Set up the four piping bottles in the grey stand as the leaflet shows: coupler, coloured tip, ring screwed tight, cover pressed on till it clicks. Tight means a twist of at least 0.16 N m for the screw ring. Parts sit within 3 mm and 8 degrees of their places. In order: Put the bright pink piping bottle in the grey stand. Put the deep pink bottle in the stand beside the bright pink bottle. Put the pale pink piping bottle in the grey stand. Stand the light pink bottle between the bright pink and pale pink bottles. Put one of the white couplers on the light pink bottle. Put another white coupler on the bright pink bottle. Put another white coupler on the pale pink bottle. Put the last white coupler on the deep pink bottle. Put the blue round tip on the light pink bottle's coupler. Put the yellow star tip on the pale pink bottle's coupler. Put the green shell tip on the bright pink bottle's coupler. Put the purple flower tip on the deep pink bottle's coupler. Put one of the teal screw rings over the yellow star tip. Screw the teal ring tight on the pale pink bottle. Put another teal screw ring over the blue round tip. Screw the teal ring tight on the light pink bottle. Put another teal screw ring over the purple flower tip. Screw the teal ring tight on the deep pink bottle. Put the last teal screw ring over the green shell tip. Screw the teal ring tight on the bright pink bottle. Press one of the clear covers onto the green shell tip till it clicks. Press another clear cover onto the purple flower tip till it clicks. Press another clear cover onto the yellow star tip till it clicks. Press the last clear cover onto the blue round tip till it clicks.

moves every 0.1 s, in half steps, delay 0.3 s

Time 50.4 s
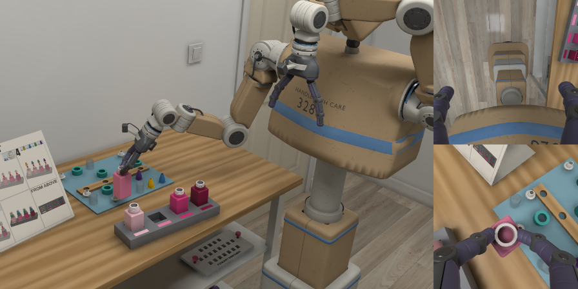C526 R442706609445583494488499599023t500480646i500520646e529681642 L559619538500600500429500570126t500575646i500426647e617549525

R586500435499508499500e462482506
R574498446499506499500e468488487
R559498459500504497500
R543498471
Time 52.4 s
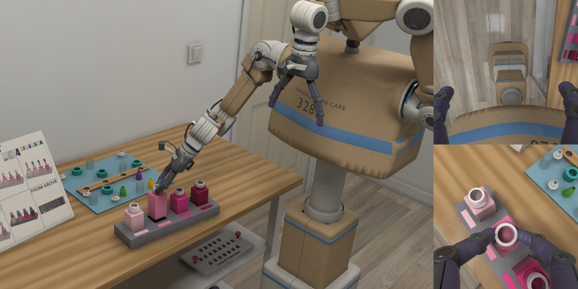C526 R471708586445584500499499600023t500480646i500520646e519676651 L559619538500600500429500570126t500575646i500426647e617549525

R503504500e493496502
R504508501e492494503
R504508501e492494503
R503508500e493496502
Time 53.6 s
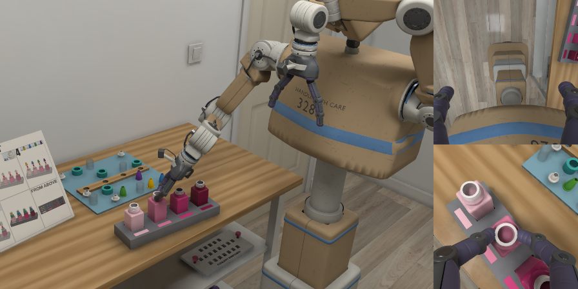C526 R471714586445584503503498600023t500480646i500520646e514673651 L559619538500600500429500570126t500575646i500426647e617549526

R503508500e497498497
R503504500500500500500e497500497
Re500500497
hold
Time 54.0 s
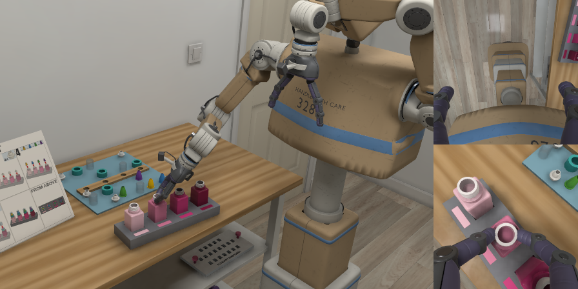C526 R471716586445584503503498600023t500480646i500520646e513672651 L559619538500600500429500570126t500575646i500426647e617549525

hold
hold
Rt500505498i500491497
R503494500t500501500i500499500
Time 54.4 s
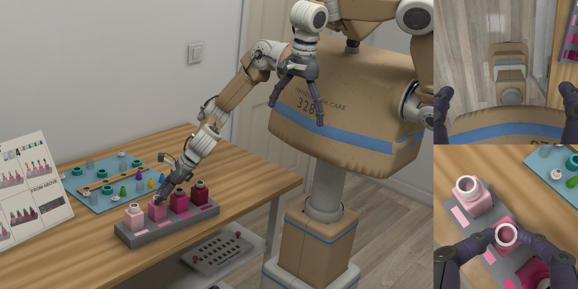C526 R471717586446584503503498600023t500480646i500520646e513672651 L559619538500600500429500570126t500575646i500426647e617549525

Rt500498500i500502500
R503490500t500496500i500504500e493496496
R503472503t500493500i500507500
R499458510i500506500
R490464534500504500500i500504500
R479482559500506500500
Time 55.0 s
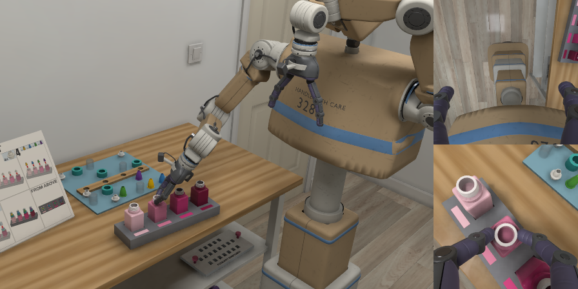C526 R471717586446584503503498600028t500478646i500522647e512672651 L559619538500600500429500570126t500575646i500426647e617549525

R470500583500510500500
R463512596500510500500
R461516599501510501500
R461516599500512503500
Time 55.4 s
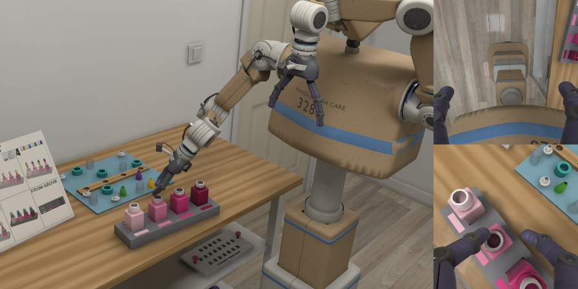C526 R469711592446584504505499600039t500472646i500527647e513671656 L559619538500600500429500570126t500575646i500426647e617549525

R461516602500512503500
R459518604500512503500
R458518605501512501500
R459518604501512501500
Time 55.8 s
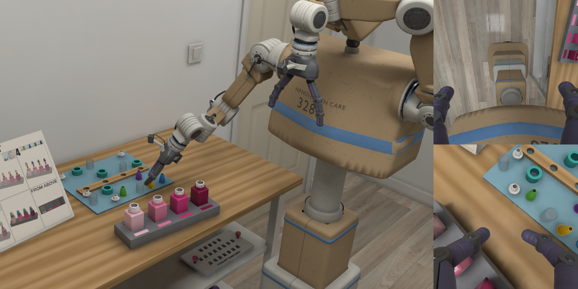C526 R460714612447584507512499599039t500472646i500528647e523673666 L559619539500600500429500570126t500575646i500426647e617549525

R461518602501510501500
R459518604502510504500
R459518604502512504500e497510453
R459518604501512501500e477502468
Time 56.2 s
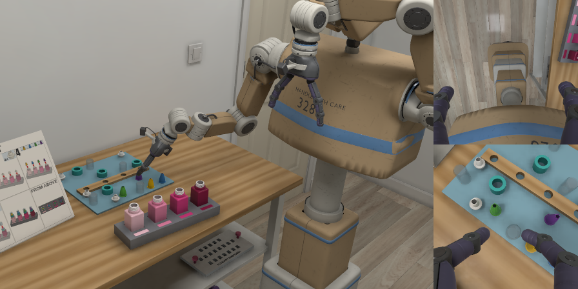C526 R452718634448585511520499598039t500472646i500528647e540680661 L559619538500600500429500570126t500575646i500426647e617549525

R461518602500512500500e462498482
R461518599499510501500e456492492
R461516599500510503500e448486507
R459514598500510503500
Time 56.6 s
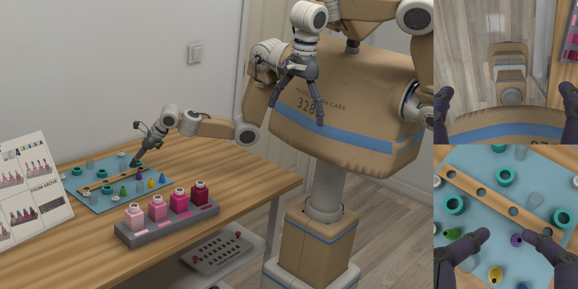C526 R443722656448584516527499596039t500472646i500528647e541683649 L559619538500600500429500570126t500575646i500426647e617549525

R458514600501510501500
R459514598500510500500
R463514591499510501500
R468512579499510501500
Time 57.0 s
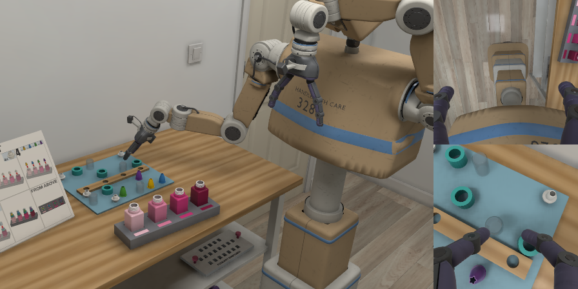C526 R435727677449584519534500594039t500472646i500528647e531681649 L559619538500600500429500570126t500575646i500426647e617549525

R477508558
R485502540501504501500
R494498519
hold
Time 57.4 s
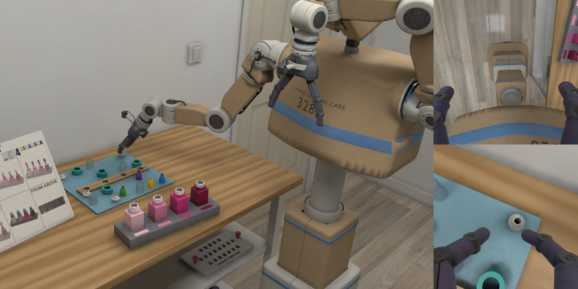C526 R427731696451584522541500591039t500472646i500528647e518674657 L559619539500600500429500570126t500575646i500426647e617549525

hold
hold
R503516494500502500500t500501500i500498500
R500536492t500505499i500493498
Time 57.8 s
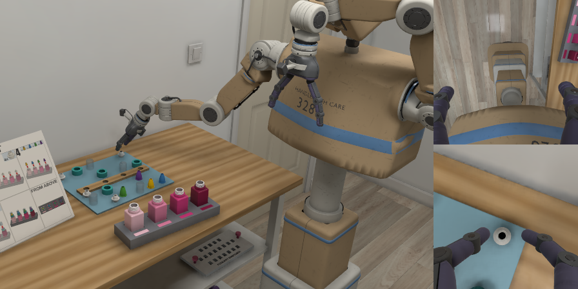C526 R424731702451584523542500591039t500472646i500528647e515671660 L559619538500600500429500570126t500575646i500426647e618549525

R500540492t500501500i500499500
R503532497
R504516498499500501500
hold
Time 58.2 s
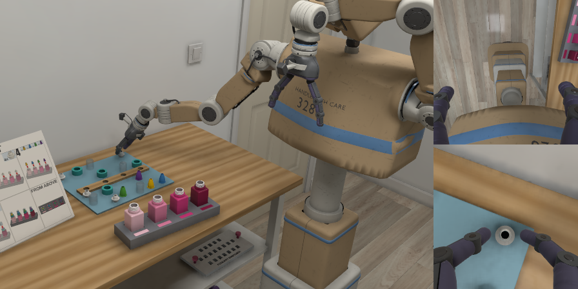C526 R424737701451584523543500590033t500475646i500524646e513670660 L559619538500600500429500570126t500575646i500426647e617549525

R504496498
hold
hold
R504496501
R504498501
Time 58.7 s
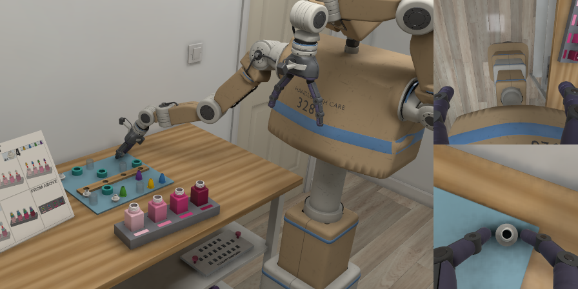C526 R424740701451584523543500590036t500473646i500526647e512669660 L559619538500600500429500570126t500575646i500426647e617549525

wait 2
Rt500505500i500495500
hold
Rt500505500
Rt500505500i500495500
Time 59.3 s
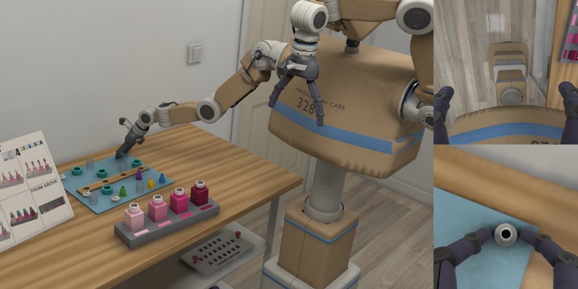C526 R424741701451584523543500590036t500474646i500526646e512668660 L559619538500600500429500570126t500575646i500426647e617549525

Rt500505500i500495500
Rt500501500i500499500
Rt500504498i500492497
Rt500509496i500485494
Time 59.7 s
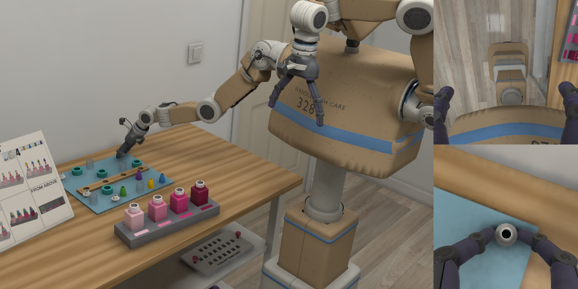C526 R424740701451584523543500590026t500479646i500521647e511668660 L559619538500600500429500570126t500575646i500426647e617549525

R504496498t500513495i500480492
R506492500i500482493
R504488501t500511496i500485495
R503480500t500506498i500491498
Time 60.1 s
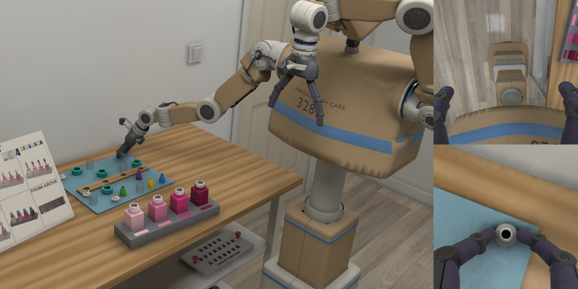C526 R424741701451584523543501590023t500480646i500520646e511668660 L559619538500600500429500570126t500575646i500426647e617549525

R504474496t500505498i500493498
R506468484501496501500t500505499
R511464467501490501500e528522490
R520464437500480500500t500506498i500491497
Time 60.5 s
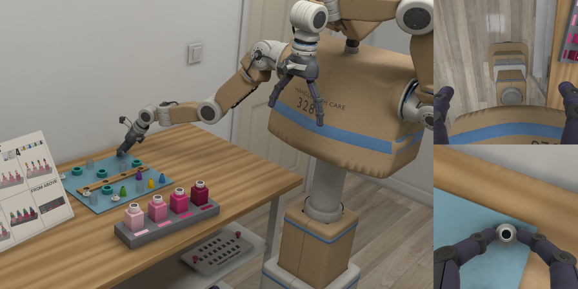C526 R424738701451584523543500590023t500480646i500520646e512669660 L559619538500600500429500570126t500575646i500426647e617549525

R527464408500474500500t500507497i500489496
R529466394500470500500t500509497i500487496
R530470390500470500500t500510497i500485495
R532474388499470499500t500511496i500483494
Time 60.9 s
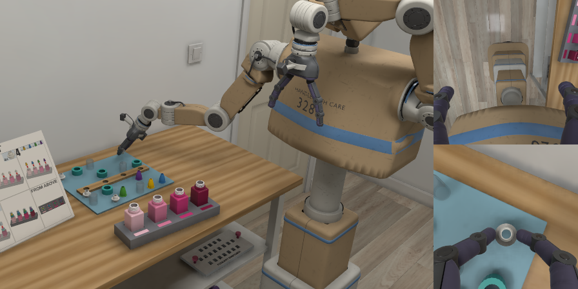C526 R427732692449584519534500594023t500480646i500520646e519674657 L559619539500600500429500570126t500575646i500426647e617549525

R533476390497470500500t500512495i500482493
R536476389497470500500e536516457
R540476391499472501500t500512496e538514459
R545476392500472500500
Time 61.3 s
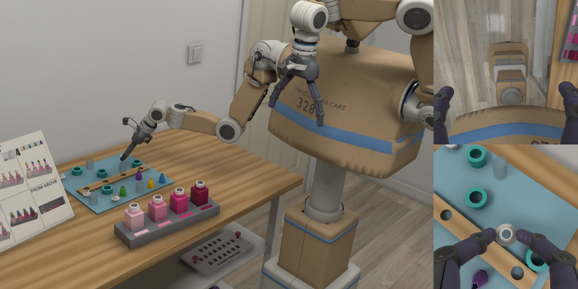C526 R432726669446584508515500599022t500481646i500520646e528681647 L559619538500600500429500570126t500575646i500426647e617549525

R548476392499472499500
R552476393499472499500
R555478396500474500500
R558478398500474500500
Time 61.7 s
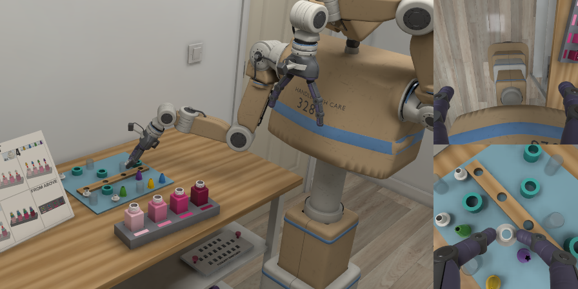C526 R440722647445584498495500600022t500481646i500520646e537684638 L559619538500600500429500570126t500575646i500426647e617549525

R561478401499474499500
R564478401497474500500
R568478402497474500500
R571478405500472500500
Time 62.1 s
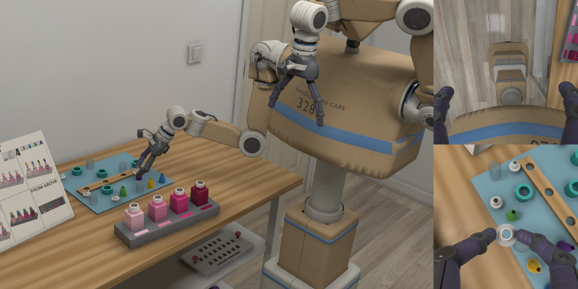C526 R451718626447584488477499597022t500481646i500520646e547685630 L559619538500600500429500570126t500575646i500426647e617549526

R570478409500472500500
R566480416499474499500
R560484425499478499500
R548490441499482499500
